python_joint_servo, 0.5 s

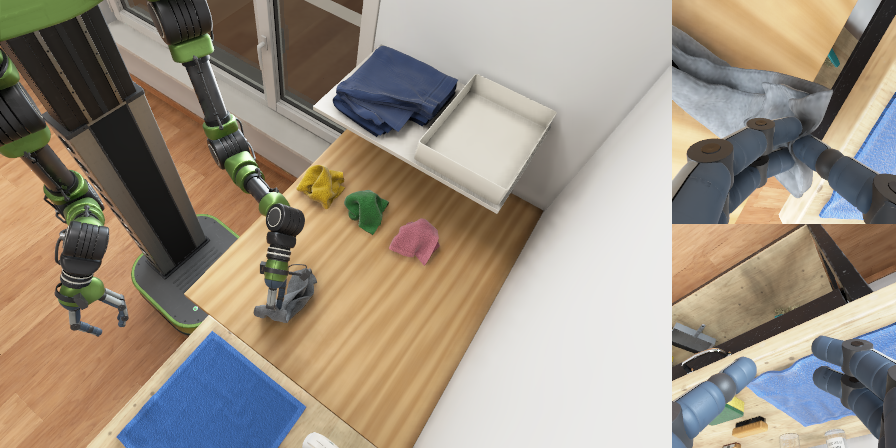R joints 13 -13 145 -43 -107 -95, 376 -362 231, 41 -11 -91, 33 94 4, 37, tips 0 -27 146, 12 27 146, -12 27 146. L joints -17 15 92 46 -60 130, 611 -52 151, 21 -36 -91, 44 -79 42, 0, tips 0 14 143, 12 3 145, -12 1 144. Torso joints 672. Base. Camera 953 -297 1241, -30 43 -85, 77 64 5
right.servo_j([0.219, -0.236, 2.522, -0.746, -1.864, -1.664])
right.gripper.move(0.037)
right.move_thumb(0.000, -0.027, 0.146)
right.move_index(0.012, 0.027, 0.146)
right.move_middle(-0.012, 0.027, 0.146)
left.servo_j([-0.292, 0.256, 1.609, 0.810, -1.041, 2.262])
left.gripper.move(0.000)
left.move_thumb(0.000, 0.014, 0.143)
left.move_index(0.012, 0.003, 0.145)
left.move_middle(-0.012, 0.001, 0.144)
torso.move(0.672)
base.move(0.000, 0.000, 0.000)

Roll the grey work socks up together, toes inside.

right.move_thumb(0.000, -0.028, 0.145)
left.servo_j([-0.287, 0.252, 1.622, 0.810, -1.050, 2.266])
left.move_thumb(0.000, -0.010, 0.130)
left.move_index(0.012, 0.023, 0.133)
left.move_middle(-0.012, 0.019, 0.133)
